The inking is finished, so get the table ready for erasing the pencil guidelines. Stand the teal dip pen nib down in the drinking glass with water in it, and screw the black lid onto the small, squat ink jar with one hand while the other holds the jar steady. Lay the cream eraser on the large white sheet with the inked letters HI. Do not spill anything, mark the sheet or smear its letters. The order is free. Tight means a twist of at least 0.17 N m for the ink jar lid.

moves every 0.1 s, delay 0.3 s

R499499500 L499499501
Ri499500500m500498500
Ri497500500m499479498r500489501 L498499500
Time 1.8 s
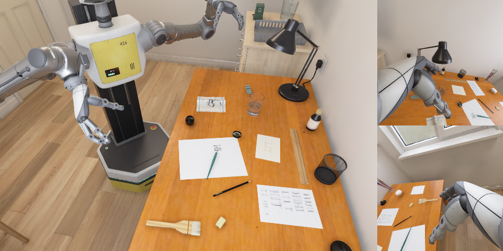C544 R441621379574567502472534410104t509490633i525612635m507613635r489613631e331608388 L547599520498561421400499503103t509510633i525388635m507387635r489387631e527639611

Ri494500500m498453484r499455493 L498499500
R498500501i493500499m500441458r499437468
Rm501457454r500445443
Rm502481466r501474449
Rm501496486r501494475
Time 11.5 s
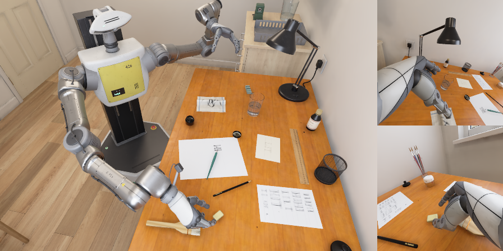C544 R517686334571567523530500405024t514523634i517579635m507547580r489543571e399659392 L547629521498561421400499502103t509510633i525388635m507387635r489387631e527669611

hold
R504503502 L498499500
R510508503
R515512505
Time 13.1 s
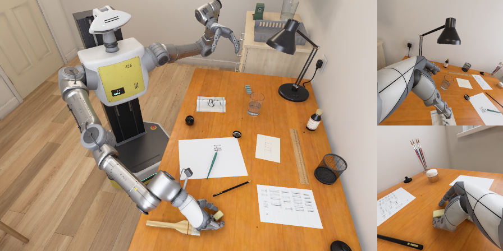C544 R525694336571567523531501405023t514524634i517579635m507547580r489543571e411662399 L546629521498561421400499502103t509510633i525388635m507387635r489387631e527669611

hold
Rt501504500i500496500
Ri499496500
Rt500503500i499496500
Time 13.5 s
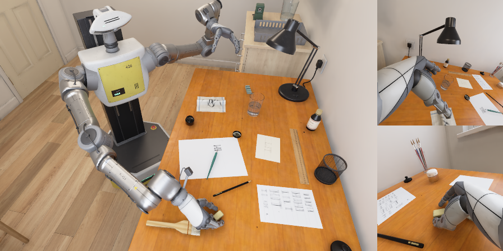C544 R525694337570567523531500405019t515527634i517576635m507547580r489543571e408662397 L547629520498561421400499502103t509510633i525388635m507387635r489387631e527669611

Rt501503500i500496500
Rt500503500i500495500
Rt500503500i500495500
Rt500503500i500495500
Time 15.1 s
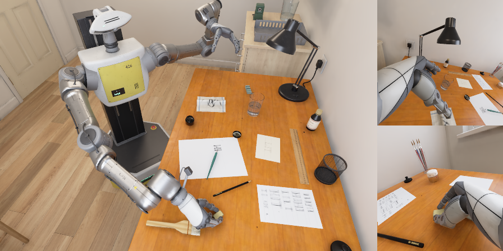C544 R525694337571567523530500405007t516533634i517566635m507547573r489544565e408662397 L547629520498561421400499502103t509510633i525388635m507387635r489387631e527669611

Rt501508498m500501497
Rt501506499i501494499r500501499
R498499501i501495499m500500501r500501500
Rr500500501
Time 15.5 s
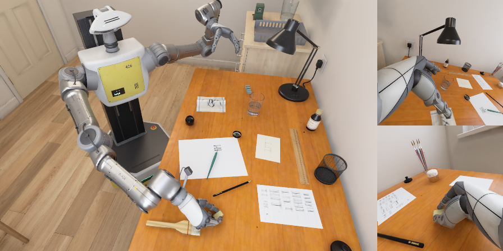C544 R525694337571567523531500405007t516533634i517566636m507547570r489545562e408662397 L547629520498561421400499502103t509510633i525388635m507387635r489387631e527669611

R498499502m500500502r500500502
Rm500500502
R498499501
R498497501
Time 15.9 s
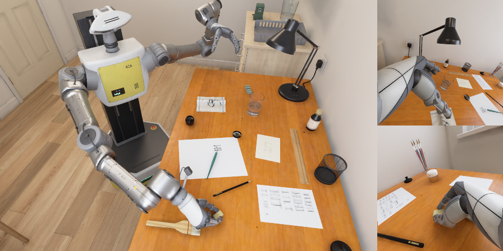C544 R525694337571567523530500405007t516534634i517566636m507548570r489545563e408662397 L547629520498561421400499502103t509510633i525388635m507387635r489387631e527669611

R499494501
R499490501
R498488502i500496499
R497486502t500502500i500497499
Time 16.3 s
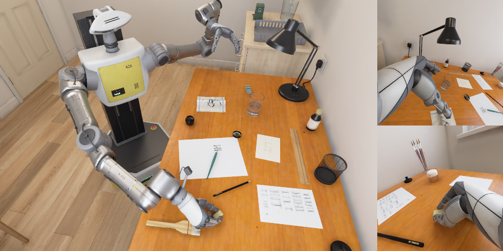C544 R524693337571567523530500405003t516536634i518564635m507547572r489546564e408661397 L547629520498561421400499502103t509510633i525388635m507387635r489387631e527669611

R497485502t500503500i500496499
R497488502t500498501i500501501m500500508r500498508
R497493501t500501501i500500501
Rt500501501i500500501
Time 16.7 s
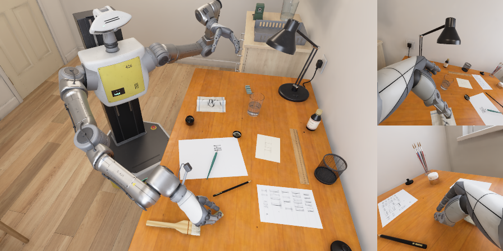C544 R524688338571567523530500405000t517540633i518559634m507547572r489546564e406659395 L547629520498561421400499502103t509510633i525388635m507387635r489387631e527669611

R499499501t500503501i500497501
Rt501504500i500497500
Rt501505500i501496500
Rt500503499i500496499
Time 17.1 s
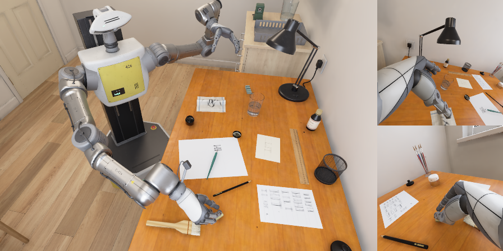C544 R524686338571567523530500405000t517541634i518559636m507547580r489544571e406658395 L547629520498561421400499502103t509510633i525388635m507387635r489387631e527669611

Rt500500499i500499500
Rt498489502i499512502
Rt495474503i497530503
Rt493460501i498544500
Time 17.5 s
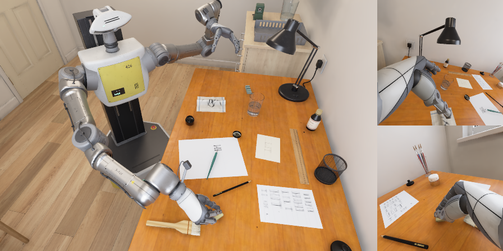C544 R524686338571567523530500405000t517543634i518557636m507547580r489544572e406658395 L547629520498561421400499502103t509510633i525388635m507387635r489387631e527669611

Rt494461498i500542497
Rt496471496i501527496
Rt498484497i501513497
Rt499493498
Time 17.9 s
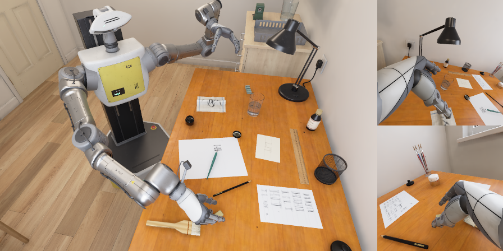C544 R524686338571567523530500405051t511506637i515599637m507548580r489544572e406658395 L547629520498561421400499502103t509510633i525388635m507387635r489387631e527669611

hold
Rt501504500i500497500
Rt501508501i500494501
Rt502511500i500491500
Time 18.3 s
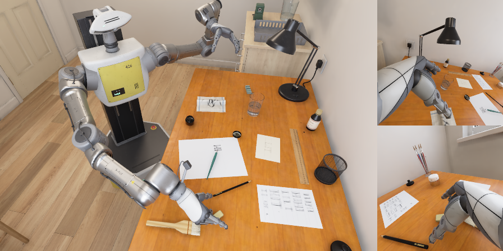C544 R524686338571567523530500405072t509490633i516610635m507548580r489544572e406658395 L547629520498561421400499502103t509510633i525388635m507387635r489387631e527669611

Rt502510500i500494499
Rt502510498
Rt502510495i500496499
Rt503511492i500493496
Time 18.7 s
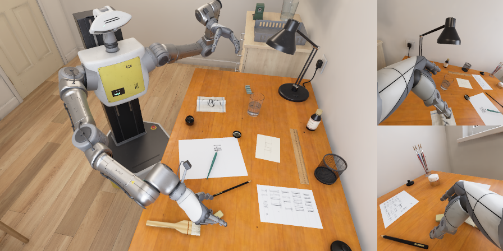C544 R524686338571567523530500405055t511502634i517599636m507548580r489544572e406658395 L547629520498561421400499502103t509510633i525388635m507387635r489387631e527669611

Rt503510490i500490493
Rt502510493i499490490
Rt502509496i500491491
Rt501506499i500491495
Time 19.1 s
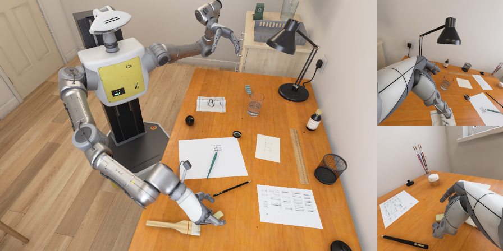C544 R524686338571567523530500405037t514516626i517590632m507548580r489544572e406658395 L547629520498561421400499502103t509510633i525388635m507387635r489387631e527669611

Rt499497503i500499501r500500499
Rt498492503i500501499r500500499
Rt499496499i500499499r501500500
Rt501502497r500500501
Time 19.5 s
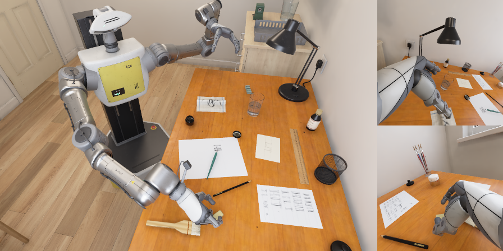C544 R524686338571567523530500405025t515523623i517580624m507548580r489544571e406658395 L547629520498561421400499502103t509510633i525388635m507387635r489387631e527669611

Rt501505498i500496500
Rt501505499
Ri500498500
hold
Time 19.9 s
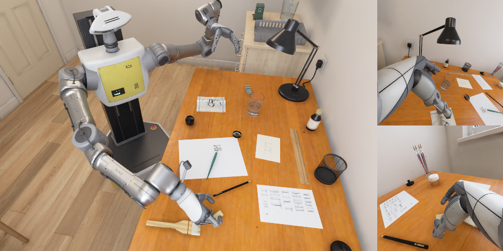C544 R524686338571567523530500405027t515520622i517579623m507548580r489544572e406658395 L547629520498561421400499502103t509510633i525388635m507387635r489387631e527669611

Rt500499500i500499500
R499500501500500501500t500502500i501496499m500499499r500500498
R501504500499499502500t500501500i500501500m499500500r500500499
R503507500498498503500i500501500
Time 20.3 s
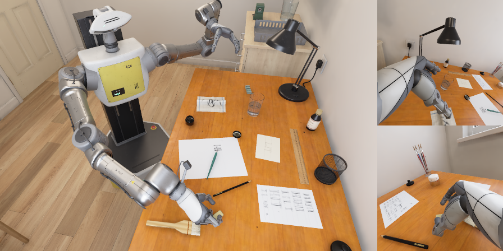C544 R524686338571567523530500405023t515523622i517577624m507548580r489544572e406658395 L547629520498561421400499502103t509510633i525388635m507387635r489387631e527669611

R503508500499498503500m500500501r500500501
R502507501499499503500
R501508500499499503500
R501508501499499502500
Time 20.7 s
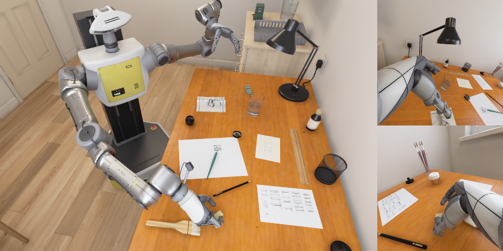C544 R525690338567570524533500406022t515524622i517577623m506547580r489544571e410658398 L547629520498561421400499502103t509510633i525388635m507387635r489387631e527669611

R500508501499500501500
R499508501
R498508501
R498506501
